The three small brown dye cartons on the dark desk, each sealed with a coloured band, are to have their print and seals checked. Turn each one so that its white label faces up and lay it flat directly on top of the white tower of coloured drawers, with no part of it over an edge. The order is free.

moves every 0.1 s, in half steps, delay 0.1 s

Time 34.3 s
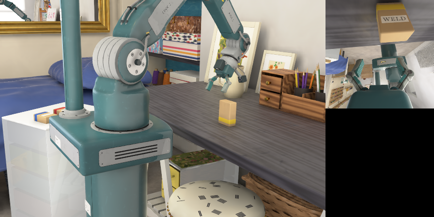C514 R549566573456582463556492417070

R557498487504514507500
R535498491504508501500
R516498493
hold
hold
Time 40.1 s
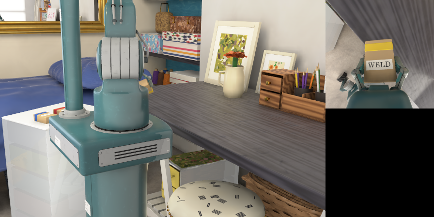C514 R480573620537588530593463496058

R415526519511466517500
R416526517510468519500
R419526520505470520500
R423526524504470524500
R427522529505472526500
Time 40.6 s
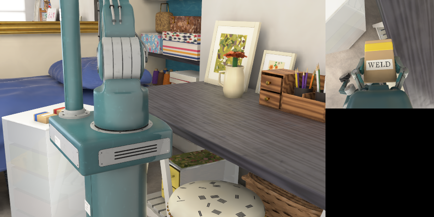C514 R454582626510588546594477525058

R430522534505472526500
R433522543507472524500
R434520553510474524500
R435516560511474526500
R438512568512474527500
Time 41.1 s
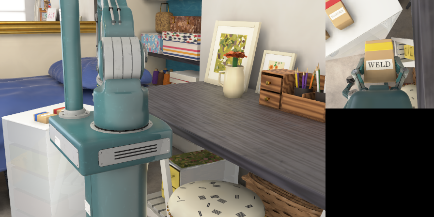C514 R434589637477585548587496548058

R442508576511474526500
R442504584512474524500
R444502588515474521500
R445504590515474519500
R446510588517474514500
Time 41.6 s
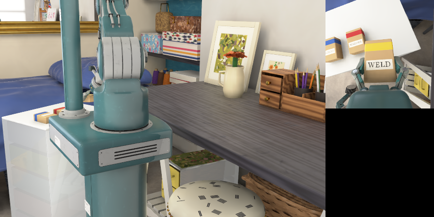C514 R416592657448572546572508569058

R451524576517480512500
R458540557517486509500
R475550535511492506500
R494552514506498503500
R504544504
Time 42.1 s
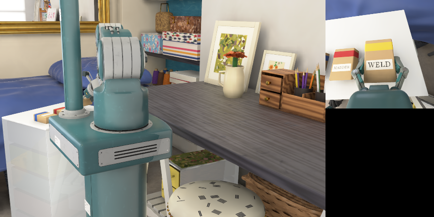C514 R404600674434562543558505581058

R504530501
R503514500
hold
hold
R503500497501500499512
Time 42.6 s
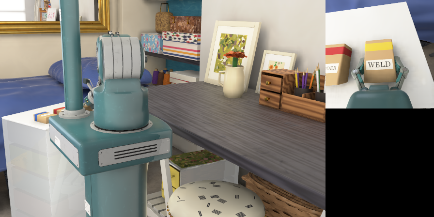C514 R404609675433560544558505582058

hold
hold
R501492499
R501476496
R501460496
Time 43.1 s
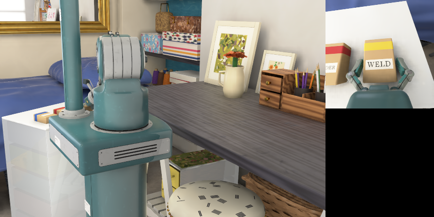C514 R404609675433560544558504582070

R500440497
R500426497
R500414497
R500412497
R499416496
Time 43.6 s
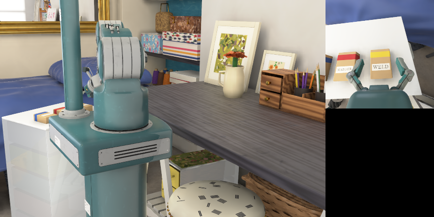C514 R404593675434560544558504581070

R500430494
R500458497
R500484497
R500496497
hold
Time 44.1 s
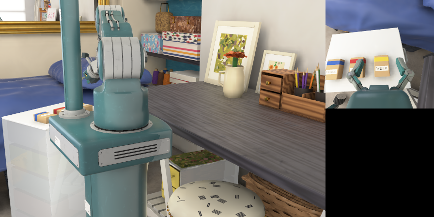C514 R404579675434560544558504582070

hold
hold
hold
hold
hold
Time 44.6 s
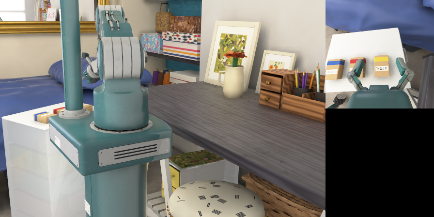C514 R404579675434560544558504582070

hold
hold
hold
hold
hold
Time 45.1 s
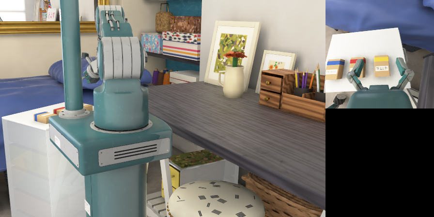C514 R404579675434560544558504582070

done
